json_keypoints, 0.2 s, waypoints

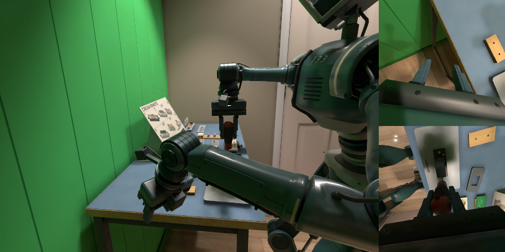R 368 29 173, -1 -1 -100, 100 10 -1, 32. L 527 317 63, 40 -28 -87, -56 -83 0, 48. Base. Camera 349 712 381, 22 -94 -25, -98 -21 -4
{"right": {"points": [369.0, 30.4, 292.5, 342.1, 26.1, 172.7, 394.1, 31.2, 172.3]}, "left": {"points": [479.3, 350.2, 167.9, 508.0, 288.9, 63.1, 546.4, 345.5, 62.8]}, "base": [0.0, 0.0, 0.000]}

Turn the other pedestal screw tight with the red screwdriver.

{"right": {"points": [368.5, 28.3, 289.5, 345.8, 38.3, 169.9, 388.2, 19.1, 169.3]}, "left": {"points": [479.3, 350.1, 167.6, 507.9, 288.8, 62.7, 546.3, 345.4, 62.4]}, "base": [0.1, 0.0, 0.000]}
